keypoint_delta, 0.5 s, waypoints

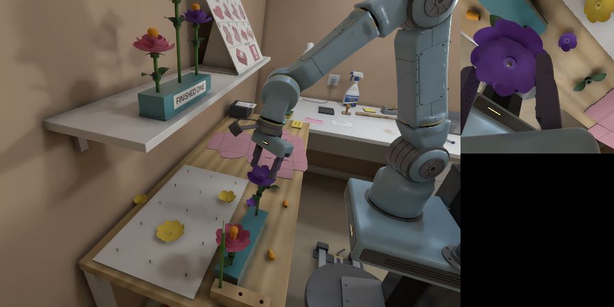R 87 335 542, -22 96 -15, -59 -1 80, 55. Base. Camera 535, 3 50 87, 100 -6 0

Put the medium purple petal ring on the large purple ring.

R499507500497501503502501496
